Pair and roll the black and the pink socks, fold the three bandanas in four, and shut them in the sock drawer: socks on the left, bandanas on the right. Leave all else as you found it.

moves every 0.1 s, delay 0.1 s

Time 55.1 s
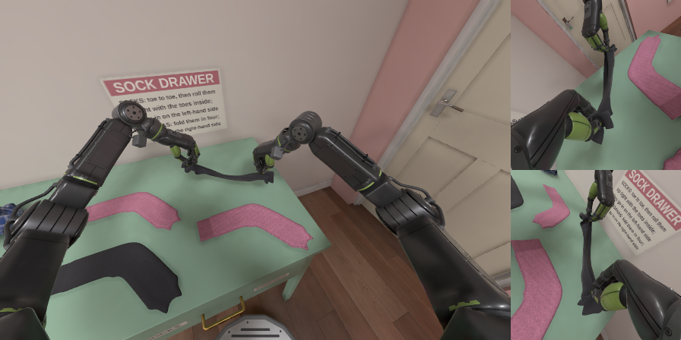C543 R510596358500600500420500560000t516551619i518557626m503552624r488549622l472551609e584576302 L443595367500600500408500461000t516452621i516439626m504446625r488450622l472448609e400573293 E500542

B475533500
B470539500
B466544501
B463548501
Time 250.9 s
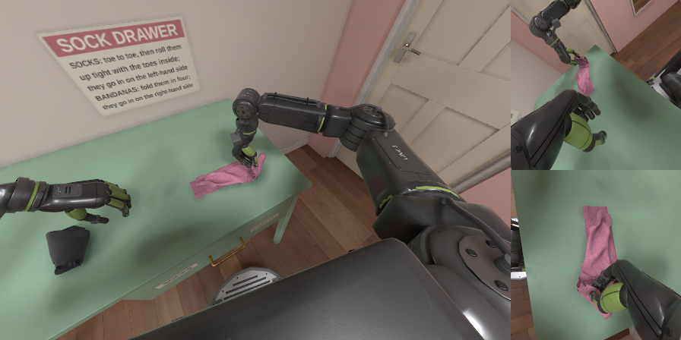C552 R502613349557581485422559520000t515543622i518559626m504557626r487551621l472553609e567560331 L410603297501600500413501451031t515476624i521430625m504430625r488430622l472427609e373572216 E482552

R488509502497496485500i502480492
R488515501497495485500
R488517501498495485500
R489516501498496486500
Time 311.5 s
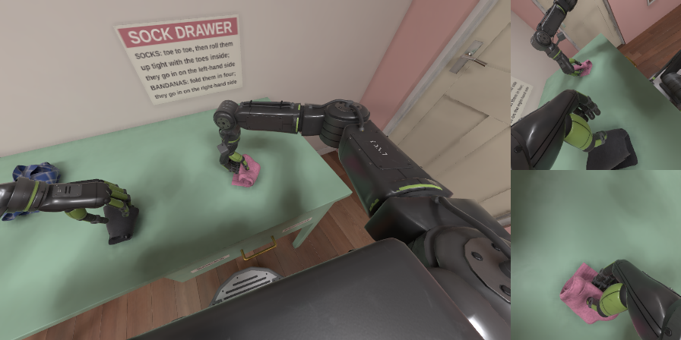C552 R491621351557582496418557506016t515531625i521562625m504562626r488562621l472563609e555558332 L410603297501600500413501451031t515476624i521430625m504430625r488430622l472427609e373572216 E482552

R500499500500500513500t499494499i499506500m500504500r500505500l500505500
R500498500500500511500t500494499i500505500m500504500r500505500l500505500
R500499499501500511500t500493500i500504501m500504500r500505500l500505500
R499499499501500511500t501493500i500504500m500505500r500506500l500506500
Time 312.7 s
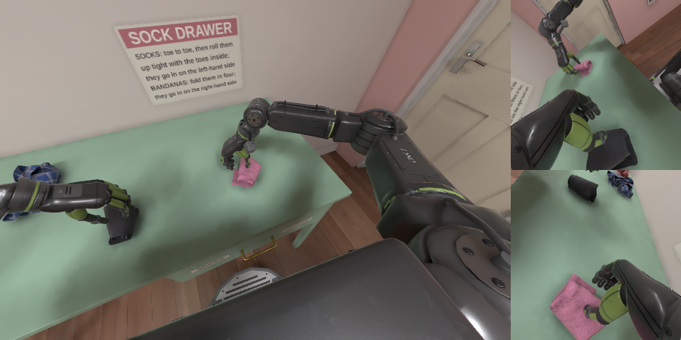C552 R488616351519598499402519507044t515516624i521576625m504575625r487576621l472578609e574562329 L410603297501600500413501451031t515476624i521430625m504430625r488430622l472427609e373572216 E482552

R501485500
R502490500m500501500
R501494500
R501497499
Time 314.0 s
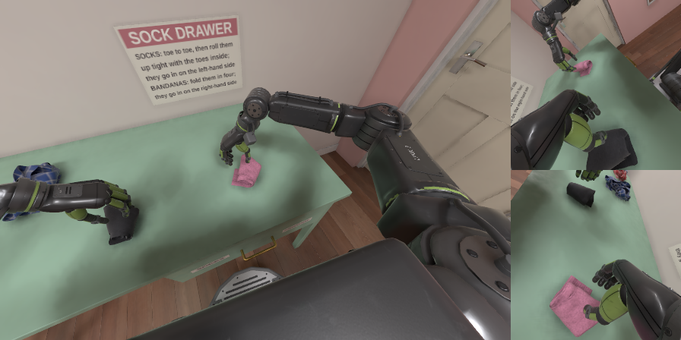C552 R488609351519598499402520507047t515516624i521578625m504578625r487578621l472580609e574559329 L410603297501600500413501451031t515476624i521430625m504430625r488430622l472427609e373572216 E482552

hold
E504498
E522493
E551484
E584473
E614464
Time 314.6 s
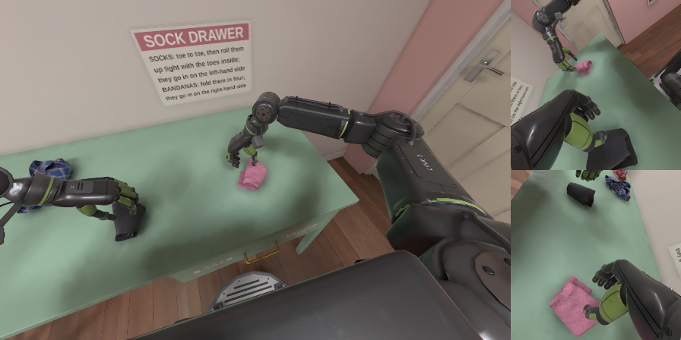C551 R498610351519598497403519515047t515516624i521578625m504578625r487578621l472580609e582560323 L416604303501600500409501459031t515476624i521430625m504430625r488430622l472427609e372573227 E487551

E636457
E647454
E647454
E635458
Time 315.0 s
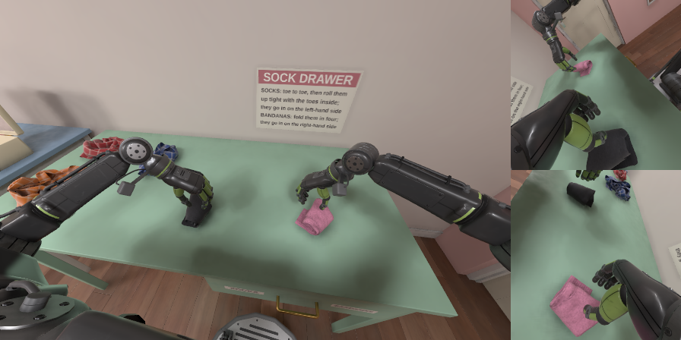C541 R560613333515598488425520563047t515516624i521578625m504578625r487578621l472580609e617563266 L465607335501600500401501512031t515476624i521430625m504430625r488430622l472427609e388576291 E518541

E612465
E580475
hold
hold
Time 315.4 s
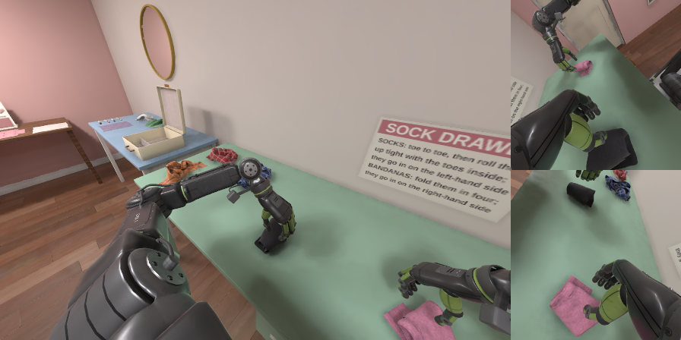C532 R604617288507598482466520592047t515516624i521578625m504578625r487578621l472580609e620566201 L522610337501600500420501560031t515476624i521430625m504430625r488430622l472427609e434579338 E548531

hold
hold
hold
hold
hold
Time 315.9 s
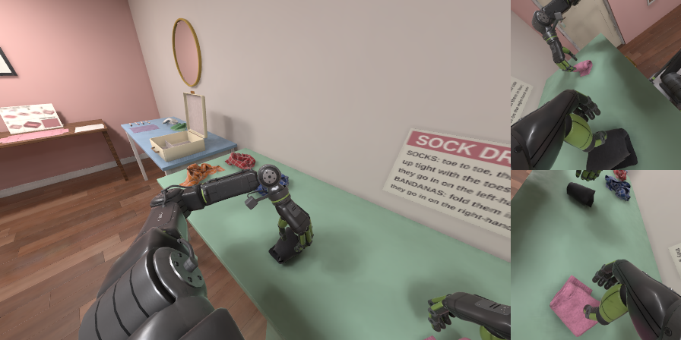C530 R608617281506598481473520594047t515516624i521578625m504578625r487578621l472580609e617567193 L530611336500600500424501565031t515476624i521430625m504430625r488430622l472427609e442580342 E552530

R503495494502502501500 L505495500500497500500t500501500i500499500m500498500r500499500l500499500
R507489487504505501500 L512491501500494500500t500504500i500496500m500495500r500495500l500496500
R513481477506508501500e502490466 L521485502500489500500
R518475469509511502500e500489457 L528480503500485500500t500505500i500495500m500495500r500494500l500495500
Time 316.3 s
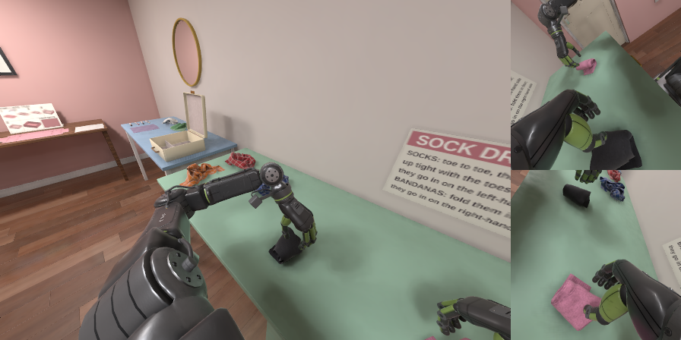C530 R609615278504599484476517596047t515516624i521578625m504578625r487578621l472580609e618566189 L533609336500600499421501562034t515478624i521429626m504429625r488428622l472426609e444581343 E552530

R521473466510512502500 L530478504501483500500t500504500i500496500m500496500l500496500
R520474467510512502500 L528479506501483500500t500504500r500497500l500496500
R518479471510511501500 L519483508499484496500i500498500
R516485474510511500500 L510488510499486492500
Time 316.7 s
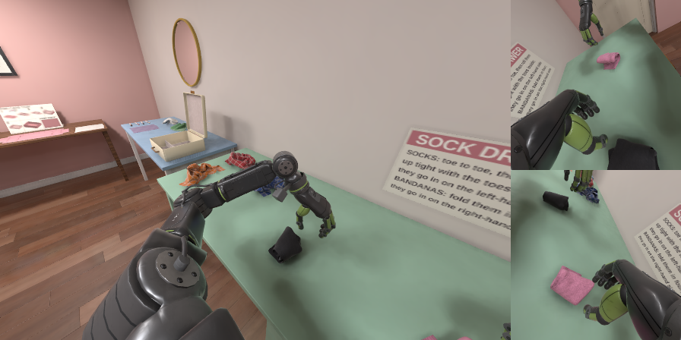C530 R618603264500600500495500600047t515516624i521578625m504578625r487578621l472580609e616562169 L546599339501600500408501538045t515483624i521423626m504423625r488422622l472420609e456582346 E552530

R514487476510511499500 L504491511499487490500
R514488477510510499500 L502492510499487489500
R515490477510510499500 L501493511499487489500
R516491477511511499500 L501493512498487489500
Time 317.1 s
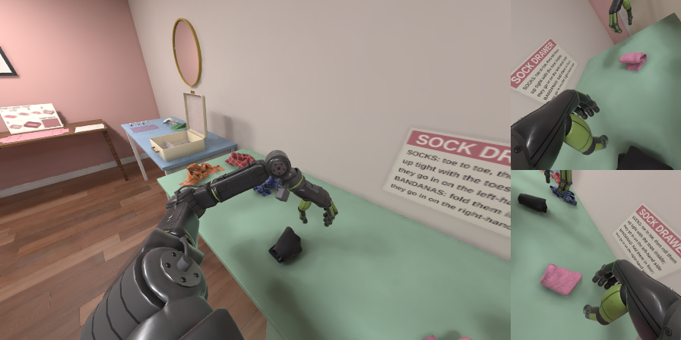C530 R625597255503599515511485598047t515516624i521578625m504578625r487578621l472580609e610561152 L549596344516599499403516519047t515484624i521422626m504422625r488422622l472420609e451582345 E552530

R516491477511511499500 L501493512498487489500
R514491479510510498500 L501493511498488489500
R511493484508508499500 L501495508499490492500
R507495489505505500500 L500496506500493495500
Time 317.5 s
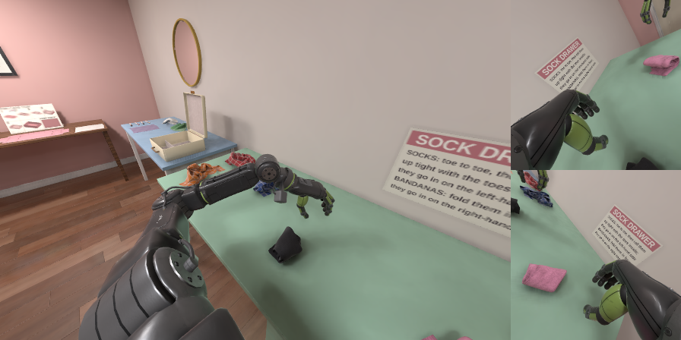C530 R632594246509595530525469592047t515516624i521578625m504578625r487578621l472580609e602559139 L550593350531595501405531500047t515484624i521422626m504422625r488422622l472420609e443581343 E552530

R503498494502502500500
L500499501500499499500
hold
hold
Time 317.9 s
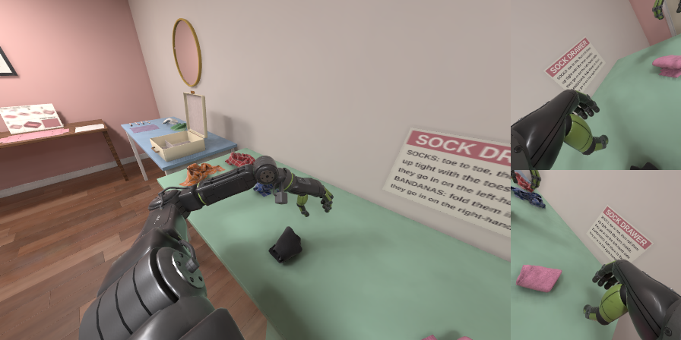C530 R634593244509594533528466590047t515516624i521578625m504578625r487578621l472580609e599558135 L551592351534594502406534495047t515484624i521422626m504422625r488422622l472420609e441581342 E552530

L499499499
R500498499
B500502500
B500506501
B499512501
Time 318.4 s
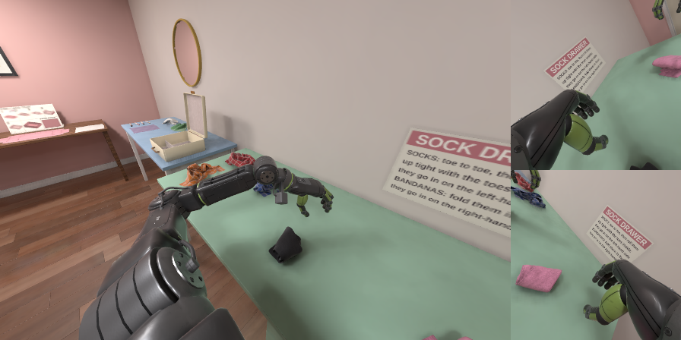C530 R634593244509594533528466590047t515516624i521578625m504578625r487578621l472580609e599558135 L551592351534594502406534495047t515484624i521422626m504422625r488422622l472420609e441581342 E552530

B499519501
B499526502
B499532503
B499538503
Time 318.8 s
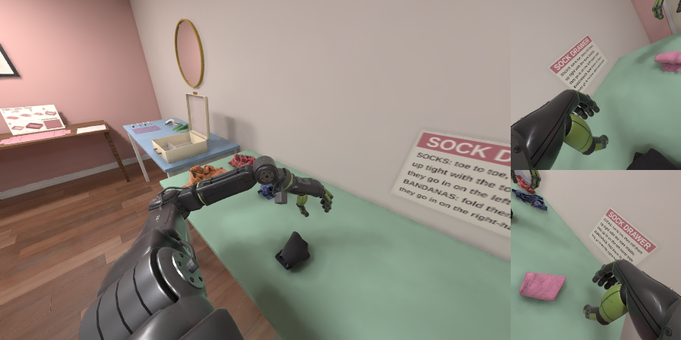C530 R634593244509594533528466590047t515516624i521578625m504578625r487578621l472580609e600558135 L551593351534594502406534495047t515484624i521422626m504422625r488422622l472420609e442581341 E552530

B498544504
B498548504
B498552504
R498499500 B498556505
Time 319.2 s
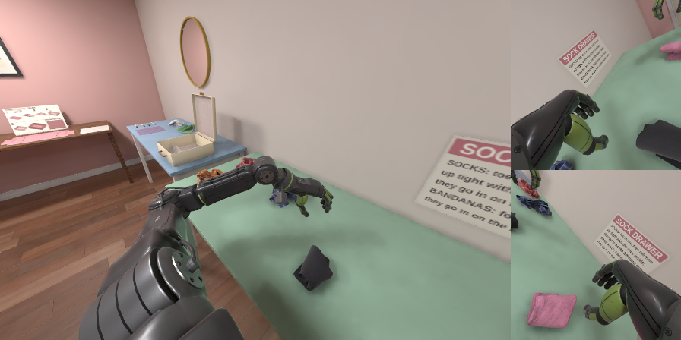C530 R634593244509594532528466590047t515516624i521578625m504578625r487578621l472580609e601558133 L551593351534594502406534495047t515484624i521422626m504422625r488422622l472420609e443581340 E552530

B497560505
B497563505
B497565505
B497567506
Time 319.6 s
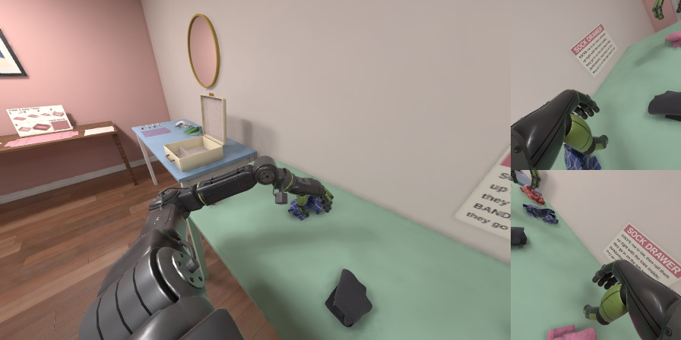C530 R634593244509594532528466590047t515516624i521578625m504578625r487578621l472580609e601558132 L551593351534594502406534495047t515484624i521422626m504422625r488422622l472420609e444581340 E552530

B497567506
B497567506
B497567506
B498566505
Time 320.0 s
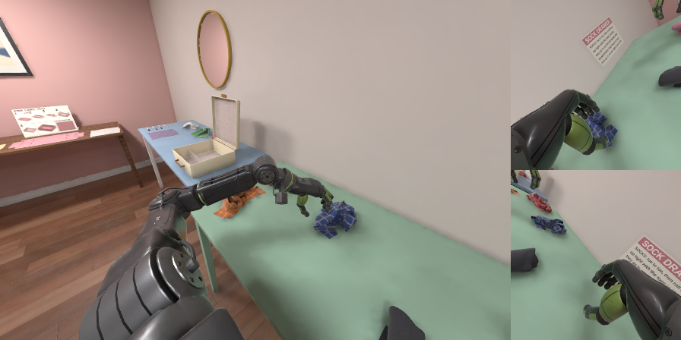C530 R634593244509594532528466590047t515516624i521578625m504578625r487578621l472580609e601558132 L551593351534594502406534495047t515484624i521422626m504422625r488422622l472420609e444581339 E552530

B498564505
B497562505
B497558505
B498555505
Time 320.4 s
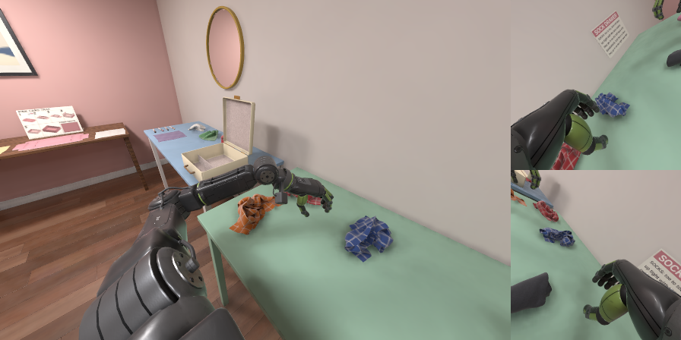C530 R634593244509594532528466590047t515516624i521578625m504578625r487578621l472580609e601558132 L551593351534594502406534495047t515484624i521422626m504422625r488422622l472420609e444581339 E552530

B498551504
B498546504
B498540503
B499535503
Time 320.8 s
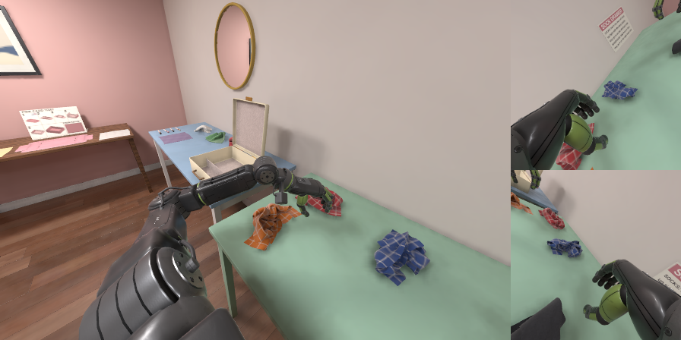C530 R634593244510594532528466590047t515516624i521578625m504578625r487578621l472580609e601558133 L551593351534594502406534495047t515484624i521422626m504422625r488422622l472420609e443581340 E552530

B499529502
B499523502
B499517502
B500510501
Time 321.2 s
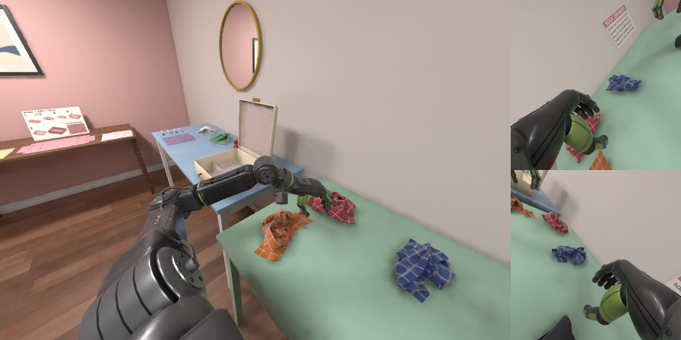C530 R634593244510594532528466590047t515516624i521578625m504578625r487578621l472580609e600558134 L551593350534594502406534495047t515484624i521422626m504422625r488422622l472420609e443581341 E552530

hold
hold
hold
hold
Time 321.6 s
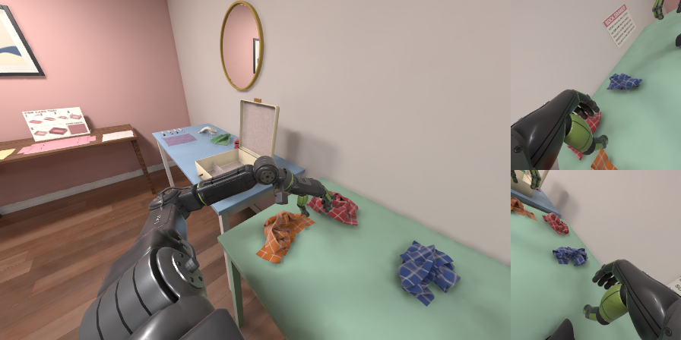C530 R634593244509594532528466590047t515516624i521578625m504578625r487578621l472580609e599558135 L551593351534594502406534495047t515484624i521422626m504422625r488422622l472420609e441581342 E552530

hold
E498500
E481504
E452511
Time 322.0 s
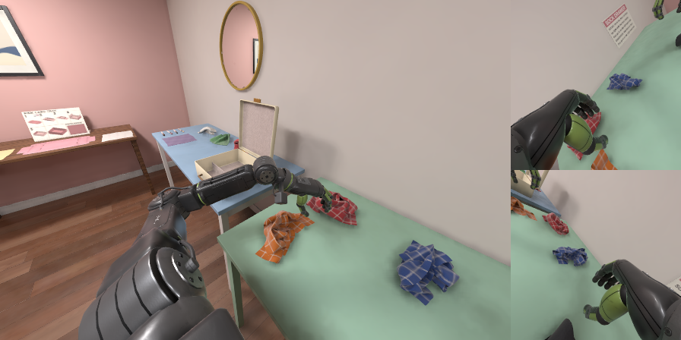C530 R634593245509594532527466590047t515516624i521578625m504578625r487578621l472580609e600558136 L550593351534594502406534495047t515484624i521422626m504422625r488422622l472420609e441581342 E552530

E418519
E389525
E372529
E370530
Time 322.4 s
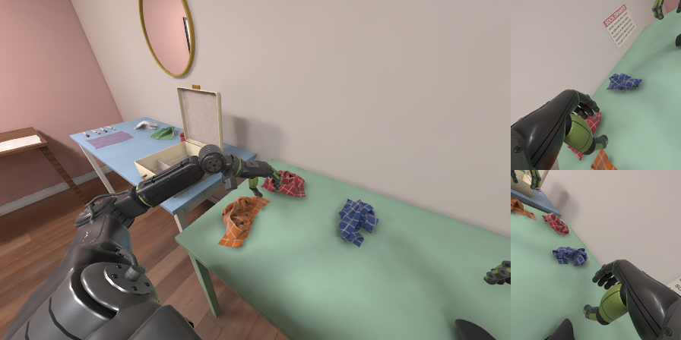C535 R619591291497594534494466594047t515516624i521578625m504578625r487578621l472580609e626556177 L504591361531594514414534462047t515484624i521422626m504422625r488422622l472420609e404579314 E531535

R500499499 E383527
E410521
E445513
hold
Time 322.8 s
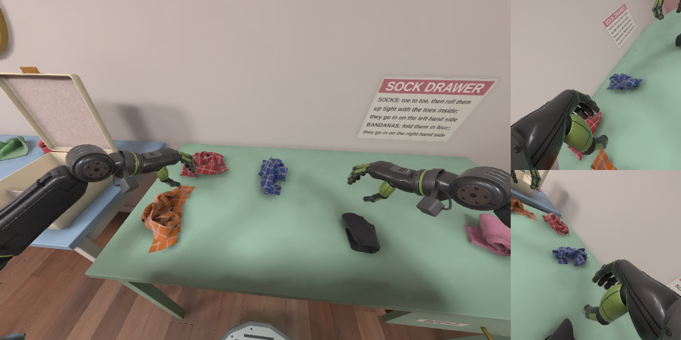C541 R577589340482594529451466580047t515516624i521578625m504578625r487578621l472580609e635554242 L442588348521594527441534426047t515484624i521422626m504422625r488422622l472420609e376577260 E503541

hold
hold
hold
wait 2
R493501502500501500500t500501500r500499500l500499500
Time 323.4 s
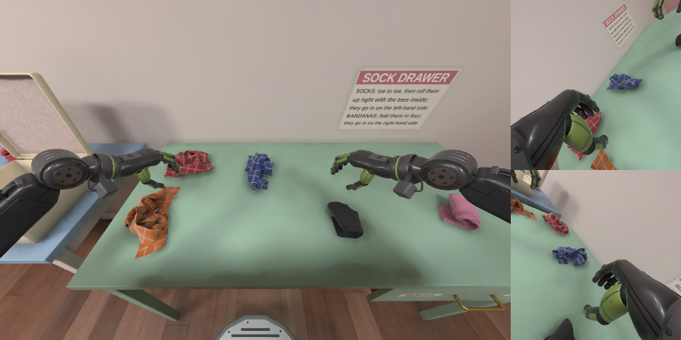C542 R570588344480594527447466577047t515516624i521578625m504578625r487578621l472580609e635554250 L435588345520594528446534423047t515484624i521422626m504422625r488422622l472420609e374576253 E500542

R484504505499502499500t500507500i500497500m500498500r500496500l500496500
R472508509498502499500t500504500i500496500m500496500
R464510513498503498500t500509499i500496500m500497500r500495500l500495500
R459512515498504498500t500503500i500496500m500496500r500496500l500496500
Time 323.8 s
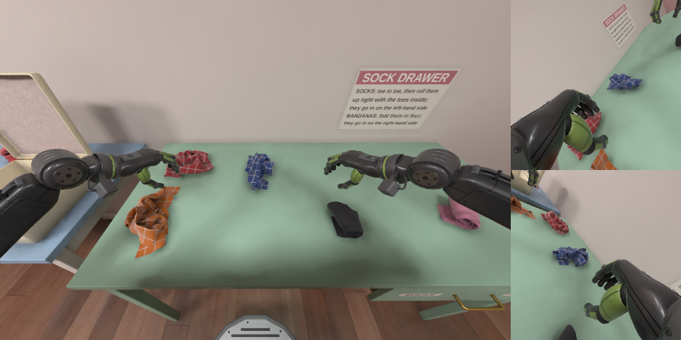C542 R564591347482595526448468579041t515520624i521575625m504576625r487575621l472577609e633556256 L435588345519594528446534423047t515484624i521422626m504422625r488422622l472420609e374576253 E500542

R459512515498504498500i500499500m500499500r500495500l500496500
R460512514498504498500t501511498i500493499m500496499l500496500
R460511514498504498500t500503500i500496500m500495500r500496500l500495500
R460513514498503499500r500496500l500495500e471512537
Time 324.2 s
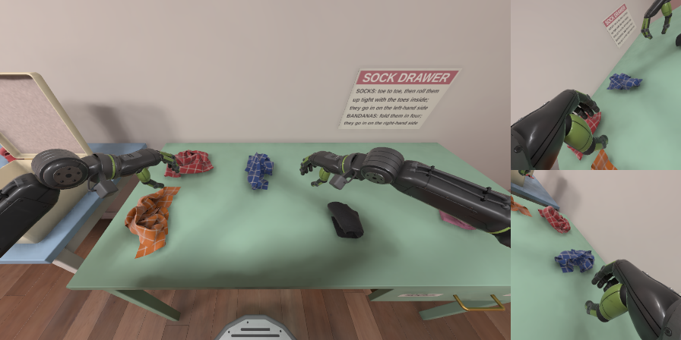C542 R546596353486596523452473583032t516525624i521572625m504573625r487570621l472572609e624563274 L435588345519594528446534423047t515484624i521422626m504422625r488422622l472420609e374576253 E500542

R462517515498503499500t499499502i500497501m500495501r500496500l500495500e469512534
R466521516498504499500t499501501i500496500m500495500r500496500l500496500e468515530
R468524517499505499500t499503500i500495500m500495500r500496500l500495500e467517526
R470526517499505499500t500505500i500495500m500494500r500496500l500496500
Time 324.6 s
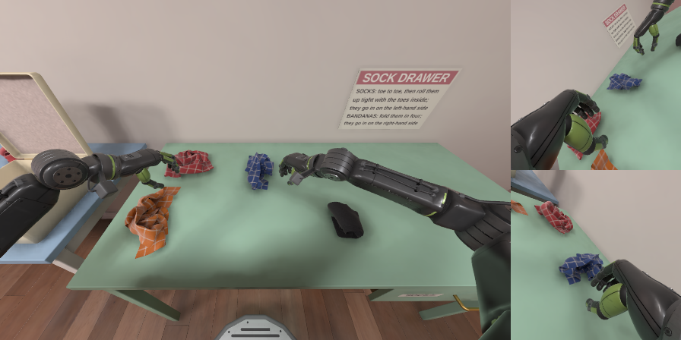C542 R530604361489597520456477587023t515528625i521566625m504566626r487565621l472566609e611569289 L435588345520594528446534423047t515484624i521422626m504422625r488422622l472420609e375576253 E500542

R472525516499504499500t500505500i500496500m500495500r500496500l500496500
R479521512500503499500t500504500i500495500m500495500r500496500
R487513508500502500500t500504499i500497499m500498499
R495505504t501513496i500493498m500496498
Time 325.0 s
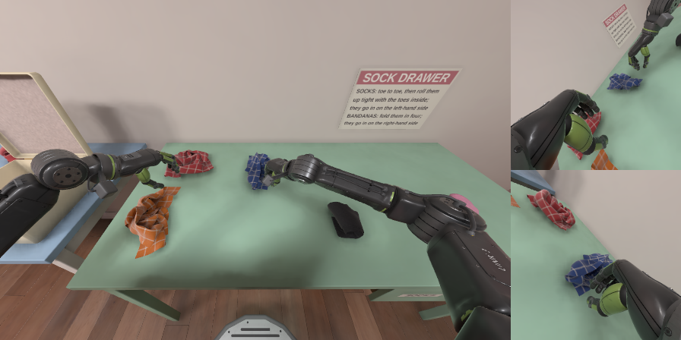C542 R519615367492598519461479590013t515533625i521561625m504560626r487561621l472562609e598575297 L435588344520594528446534423047t515484624i521422626m504422625r488422622l472420609e375576253 E500542

Rt500505499i500498500m500499500
Rt501510497i500496499m500497499
Rt501512495i499494498m500496499
R501500499500501500500t499494502i500502501m500501501
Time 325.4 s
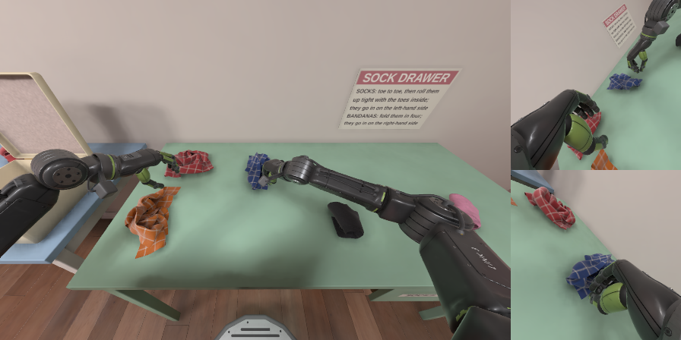C542 R516617369492598519462479590000t516541622i521556625m504557625r487558621l472561609e596576298 L435588344520594528446534423047t515484624i521422626m504422625r488422622l472420609e375576253 E500542

R500502500500503500500t499491503
R499504502500506500500t500490503m500504501r500501500
R497507506499510500500
R496510509498514499500i500501500l501501500
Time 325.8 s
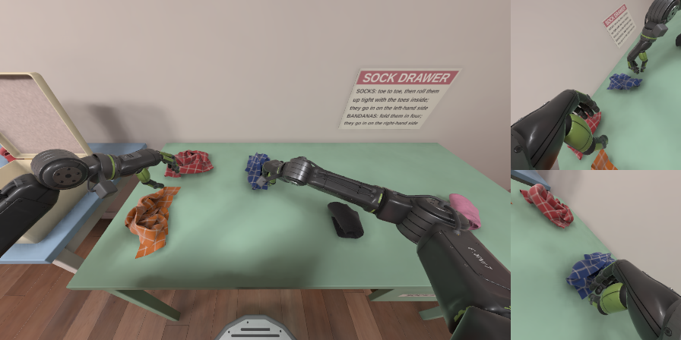C542 R516618370493598519466480592006t515537624i521558625m504558625r487559621l472561609e594578299 L435588344520594528446534423047t515484624i521422626m504422625r488422622l472420609e375576253 E500542

R496513509498516499500t500499500
R497514507498515499500i500501500l500501500
R498515505498510499500e484504505
R499515504498504500500t500497500i500502500m500502500r500502500l500502500
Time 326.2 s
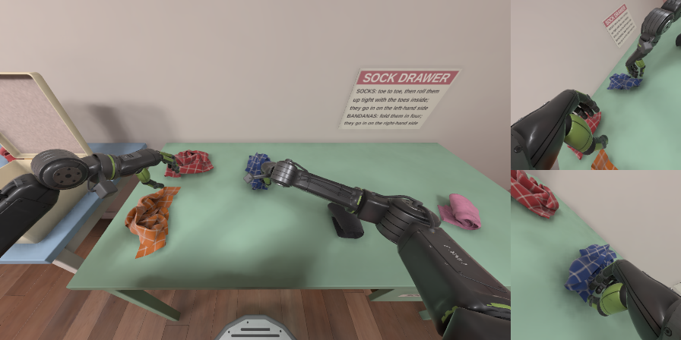C542 R515624374498599517487483598009t515535624i521559625m504559625r487559621l473562609e585582301 L435588344520594528446534423047t515484624i521422626m504422625r488422622l472420609e375576253 E500542

R500510503498501500500i500502500
R501505502497500500500t500496500i500504500m500505500r500504500l500504500
R501501503497500500500t500497500
R500499503497500499500t500495500i500505500m500505500r500505500l500505500
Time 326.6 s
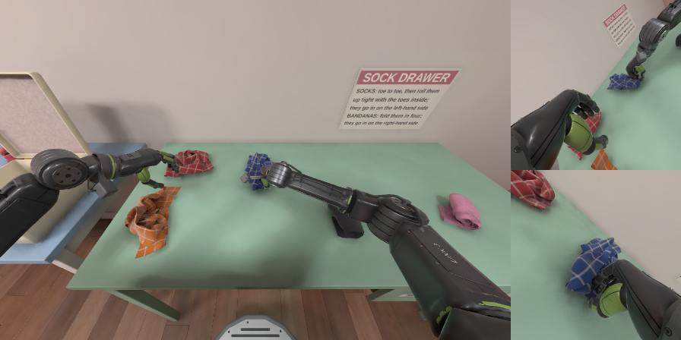C542 R514629375499599513491487599014t515532624i521561625m504561625r487562621l473564609e582582302 L435588344520594528446534423047t515484624i521422626m504422625r488422622l472420609e375576253 E500542

R500499502497500499500
R501499502497499500500t500496500i500504500m500503500r500504500l500503500
R501499502497500500500t500498500i500502500
R501499501l500501500
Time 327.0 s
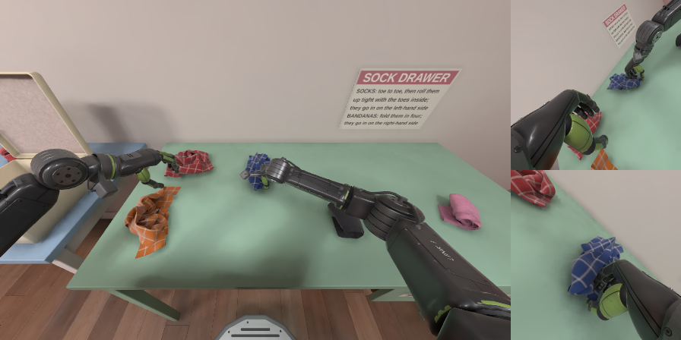C542 R514629377499600508490492599024t515527624i521566625m504566625r487567621l472569609e580581304 L435588344520594528446534423047t515484624i521422626m504422625r488422622l472420609e375576253 E500542

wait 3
R501500499
R501502499
R501503499
hold
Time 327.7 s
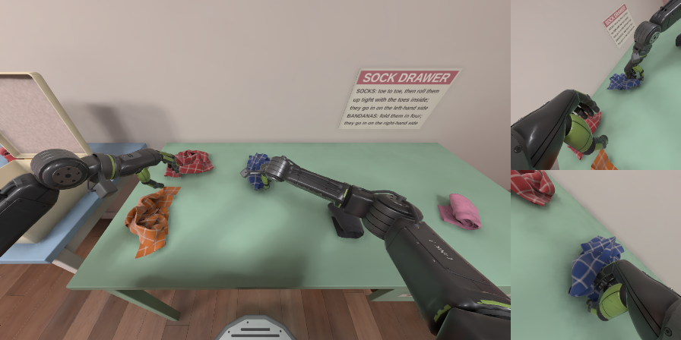C542 R514630377500600507491493599026t515526624i521567625m504567625r487568621l472569609e579581304 L435588344520594528446534423047t515484624i521422626m504422625r488422622l472420609e375576253 E500542

hold
hold
R501503499t501500501
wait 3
Rt501504499i500498499r500494500l500494500
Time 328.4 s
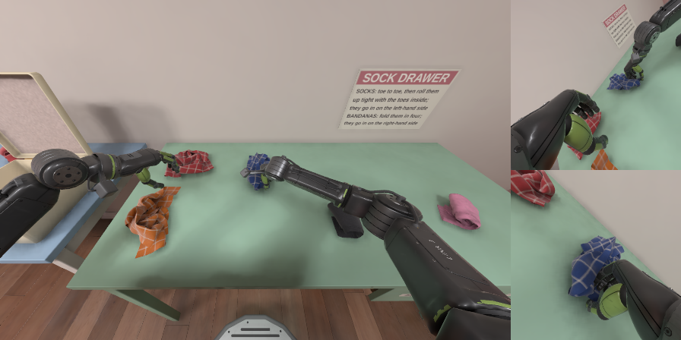C542 R514629377499600506491494599026t515527625i521567625m504567625r487568621l472569609e579581304 L435588345520594528446534423047t515484624i521422626m504422625r488422622l472420609e375576253 E500542

R501503498499500500500t501508498i500496499m500499500
Rt502515496i500493498m500497499
R501502499499500500500t503523492i499489497m500494498
R501501498t502519493r500499500
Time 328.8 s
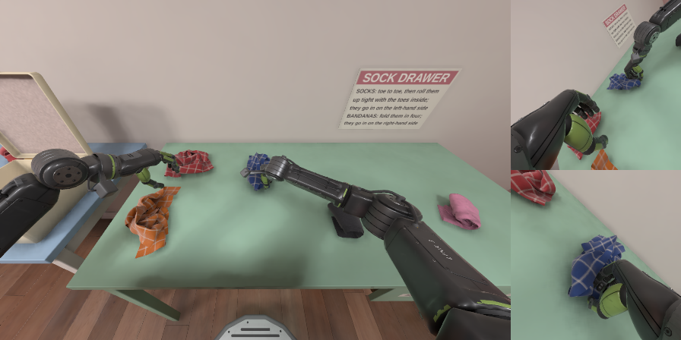C542 R514630377499600505491495599012t516536622i521562624m504565624r487562621l472564609e579581304 L435588345520594528446534423047t515484624i521422626m504422625r488422622l472420609e375576253 E500542

R501500497499500500500t502521491i499488496m500493498r500498500l500499500
R502500497t502516493l500498500
R502501497i500488496m500495499r500497500l500497500
R501502498t502516492i500486496m500496500r500497500l500497500
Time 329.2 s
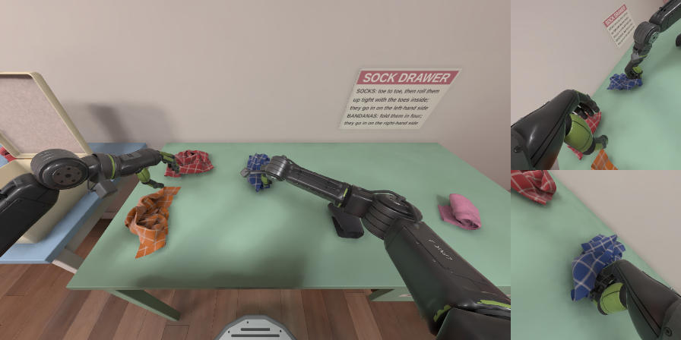C542 R514630376499600504491496599000t516547619i520559623m504558622r487561621l472563609e579581304 L435588344520594528446534423047t515484624i521422626m504422625r488422622l472420609e375576253 E500542

R501503498t502517492m500497500r500497500l500497500
R501503497i499485495m500497500r500497500l500497500
R501503496t503517491i499484494m500497499r500497500l500497500
Rt503517491i499483494m500497499r500497500
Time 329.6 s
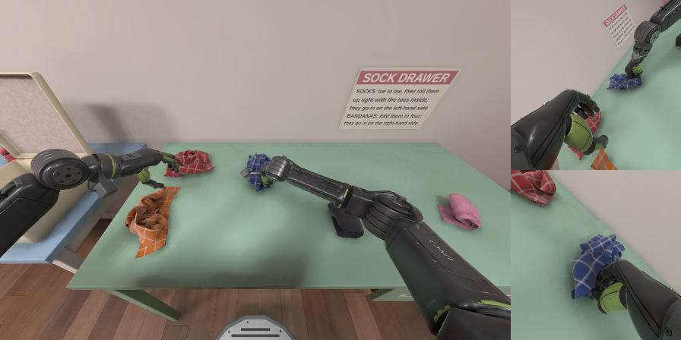C542 R514630376499600505491495599000t516549619i521559624m504554622r487557621l472558609e579581304 L435588345520594528446534423047t515484624i521422626m504422625r488422622l472420609e375576253 E500542

R501503497i500482493l500498500
Rm501497499
R501504497t503517491i499481493r500499500
Rl500499500
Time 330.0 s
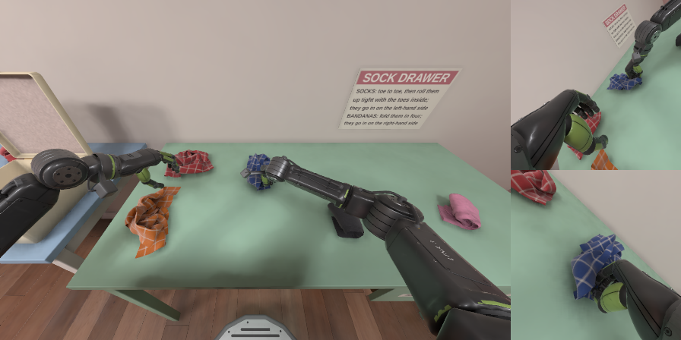C542 R514630376499600505491495599000t516550619i522559625m504553622r487554621l472556609e580581304 L435588345520594528446534423047t515484624i521422626m504422625r488422622l472420609e375576253 E500542

Rm500497499r500499500
Rt503518491r500499500
R502504498i499481493m500496499l500499500
hold
Rt504518490i499480492r500499500
R502504498t504519490i499479492m500496498l501499500
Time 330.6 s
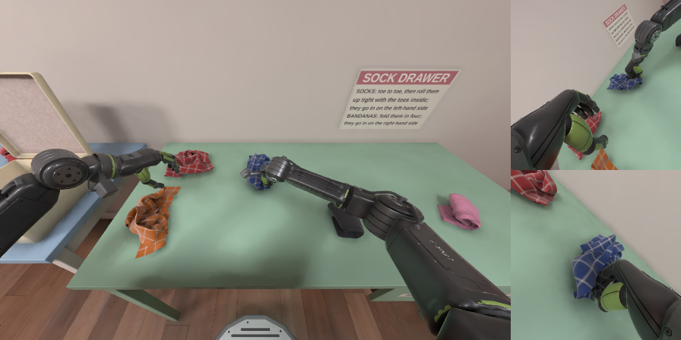C542 R514630376499600505490495599000t515550620i521560626m504553623r487553621l472555609e580581304 L435588345520594528446534423047t515484624i521422626m504422625r488422622l472420609e375576253 E500542

R503502496500500499500r500499500
R505499494501500499500
R508494491502500500500m500495498r500499500l500499500
R509489488503500500500t505520489i500478491
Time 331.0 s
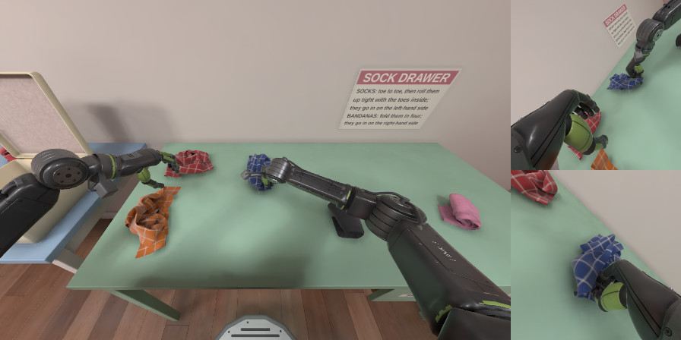C542 R515629374500600506490494599000t514550620i519560626m504553623r487552621l473554609e581581303 L435588345520594528446534423047t515484624i521422626m504422625r488422622l472420609e375576253 E500542

R509486487504499500500r500499500
R509486487505500501500l500499500
R509487486505500501500
R508488487504500500500m501495498r500499500
